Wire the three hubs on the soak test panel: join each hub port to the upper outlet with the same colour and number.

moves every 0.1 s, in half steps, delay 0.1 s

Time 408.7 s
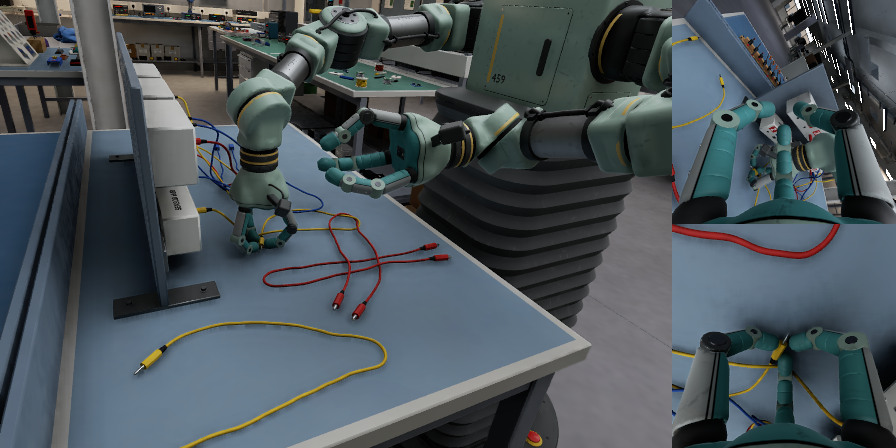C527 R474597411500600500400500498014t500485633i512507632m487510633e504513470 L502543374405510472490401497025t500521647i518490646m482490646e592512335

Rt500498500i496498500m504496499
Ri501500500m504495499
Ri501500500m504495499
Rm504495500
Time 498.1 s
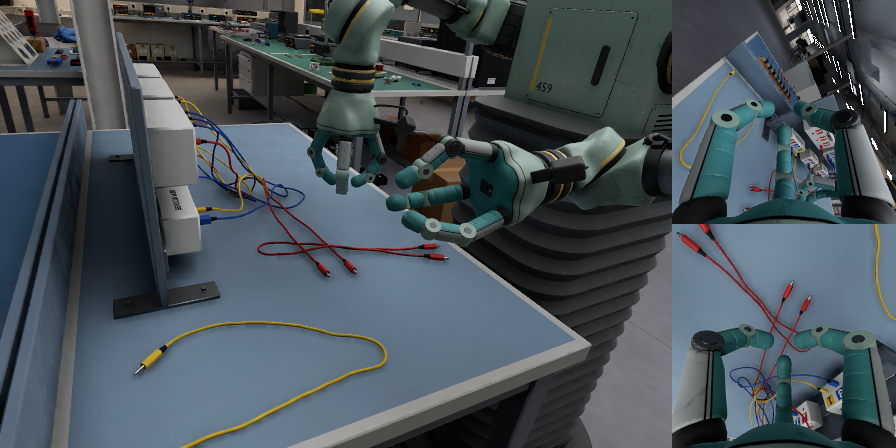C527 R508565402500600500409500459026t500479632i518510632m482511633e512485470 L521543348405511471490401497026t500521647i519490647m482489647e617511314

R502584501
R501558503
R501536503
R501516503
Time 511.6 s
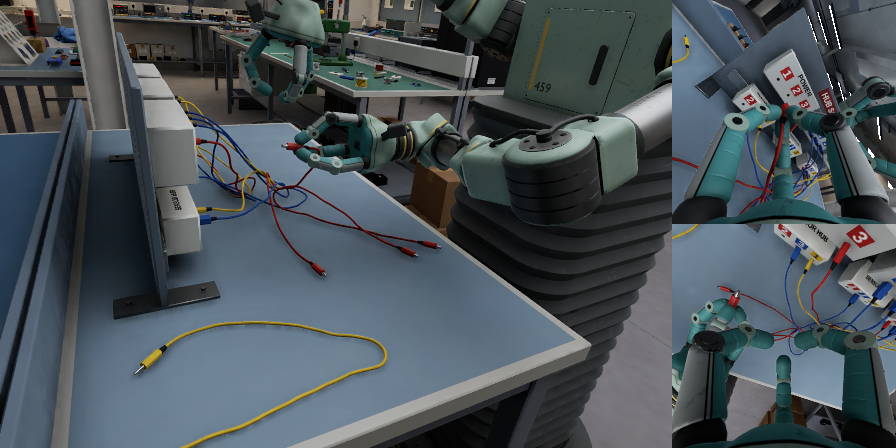C527 R480535424481598494456498590026t500479632i518511632m482510633e511470495 L491549408407500463500400500005t500511647i510494647m493493646e565539364

R512504599512446492500 L469484491505490489500
R514506624514434488500 L446482483506488485500
R515508633514428487500 L430490476506488485500
R516508631513430486500 L424502469505492489500
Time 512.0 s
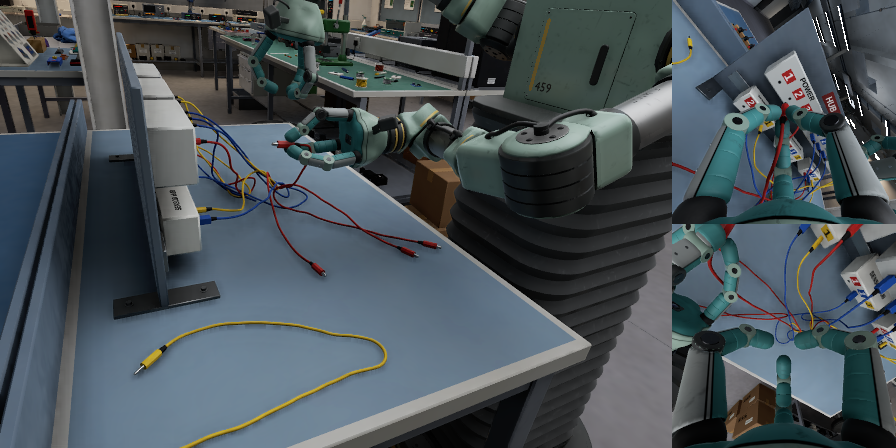C527 R481536439487599495433495574026t500479632i518511632m482510633e512469509 L486548407409505459495400498005t500511647i510494647m493493646e563537366

R514508619511432485500 L427514468t500487494i485509491m513510491e479454513
R514506600509442489500 L438520467t500486493i483510490m515511490e485464509
R512504579507454490500 L449516472t500484492i482511488m516512488e486472512
R509500556505468493500 L465510481e492482509
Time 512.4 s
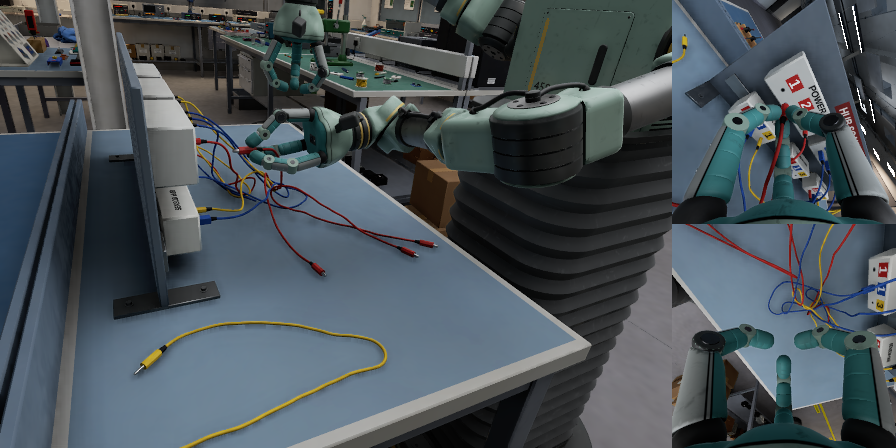C527 R483538462497600498409498540026t500479632i518511632m482510633e515470526 L473550402411511456490401496005t500511647i510494647m493493646e560529368

R508500536502480494500 L479506489
R505498518 L492502494t500489494i487507492m511509492
L500500496
R503496499502498501500
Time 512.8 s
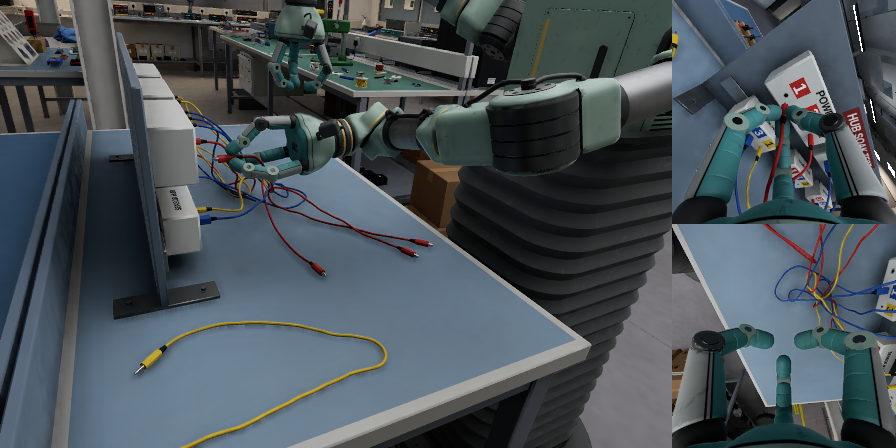C527 R484539470500600499403500526026t500479632i518511632m482510633e517471532 L467552399411511456490401496005t500511647i510494647m493493646e559527369

R503496499
hold
L503496499
hold
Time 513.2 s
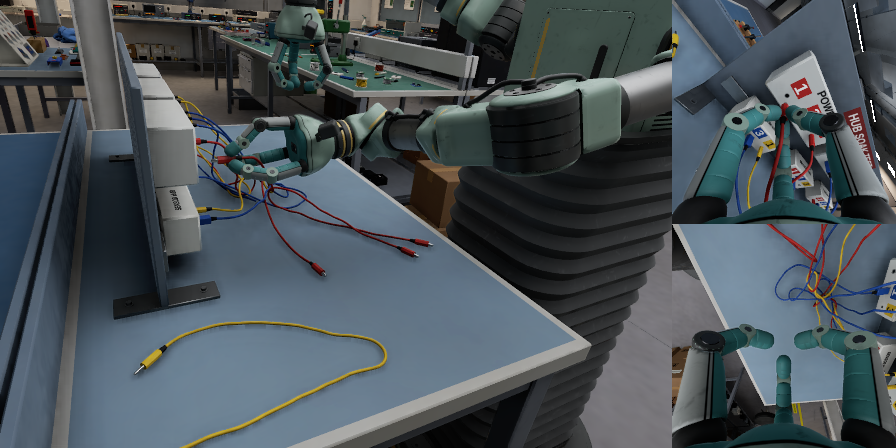C527 R484539470500600500403500525026t500479632i518511632m482510633e517471532 L467552399411511456490401496005t500511647i510494646m493493646e559527369

hold
hold
hold
R503496497 L505496498
R504496495
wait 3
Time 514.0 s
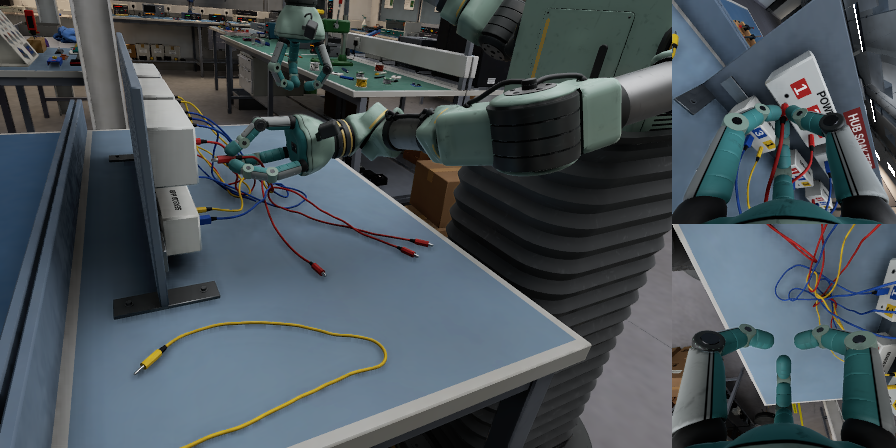C527 R484539470500600500403500525026t500479632i518511632m482510633e517471532 L467552399411511456490401496005t500511647i510494646m493493646e559527369

L494498493
L487496490
L480496487
L480496487
